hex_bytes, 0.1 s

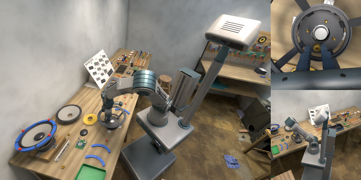R -124 767 620, 0 100 0, 16 0 -99, 20. Base. Camera 848, 6 62 79, 99 -10 0

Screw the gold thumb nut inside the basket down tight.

8008008007FA7F9517D20800800800
